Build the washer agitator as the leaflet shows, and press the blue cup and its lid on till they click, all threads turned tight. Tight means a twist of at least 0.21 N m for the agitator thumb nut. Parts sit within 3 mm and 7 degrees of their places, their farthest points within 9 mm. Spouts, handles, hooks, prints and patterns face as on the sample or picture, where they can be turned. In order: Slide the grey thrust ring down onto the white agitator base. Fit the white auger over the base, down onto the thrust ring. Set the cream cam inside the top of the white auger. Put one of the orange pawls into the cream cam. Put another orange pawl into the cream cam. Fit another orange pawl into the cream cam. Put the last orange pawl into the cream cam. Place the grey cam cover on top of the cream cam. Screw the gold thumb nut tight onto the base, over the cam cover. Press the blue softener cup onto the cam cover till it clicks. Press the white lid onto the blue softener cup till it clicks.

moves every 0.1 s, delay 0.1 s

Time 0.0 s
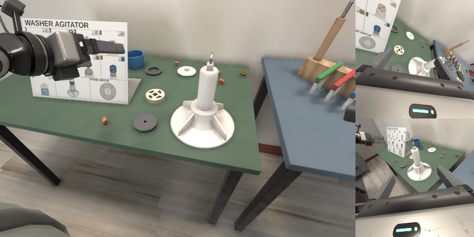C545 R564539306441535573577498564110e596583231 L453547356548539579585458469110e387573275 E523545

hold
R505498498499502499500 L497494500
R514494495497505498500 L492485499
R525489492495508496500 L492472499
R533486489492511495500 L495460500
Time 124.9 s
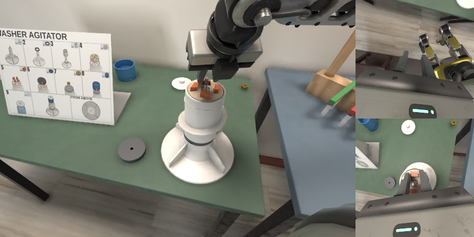C546 R513553338495585553600500510025e588513315 L431538272502600505596500472034e375497224 E478546

R509478505505493501500 L517536543513513495500
R514473515508488502500 L519538545514514494509e499514522
R518467523511483503500 L519538546514514493500e499516522
R520464526513481504500 L519538545514514492509
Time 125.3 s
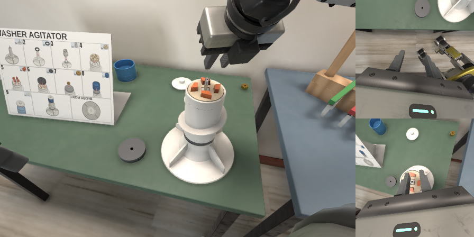C546 R517543339487580558598500521025e595513310 L438554290512597522589500454052e375502233 E478546

R521466525512482504500 L519539544514514491500
R519473521510485504500 L519540544513513490511
R516481515508489504500 L518541543512513490500
R512489509505493502500 L518543540512514490514e504531522
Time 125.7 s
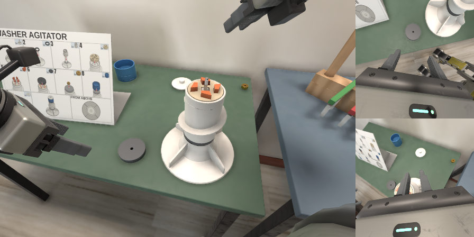C546 R526529349466568565589500546025e608521296 L447571309530588536577499436072e375513244 E478546

R506495504503497501500 L518544537512514489500
L516544533511513489513
R499500500500500500500 L514542526509511489500
L512536519507509491507
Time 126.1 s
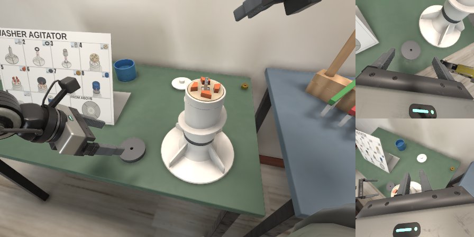C546 R529526352461564566586500551025e611523292 L455590325552576540562500421099e378529254 E478546

L509527512506507493500
L505518507504504495500
L502509503
hold
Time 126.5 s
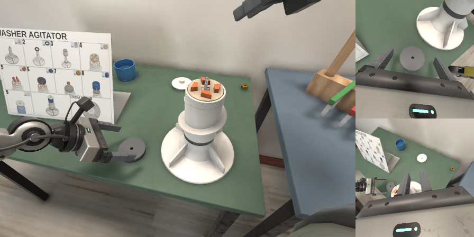C546 R529526352461564566586500551025e611523292 L460603331564566540553500415106e381543256 E478546

L500500500500500500500
hold
hold
L503507502
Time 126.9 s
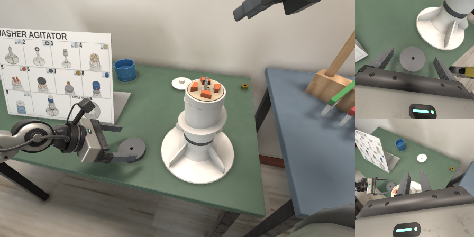C546 R529526352461564566586500551025e611523292 L460603331564565540553500415106e381544257 E478546

L507514504
L508517504
L505518503
L503517502
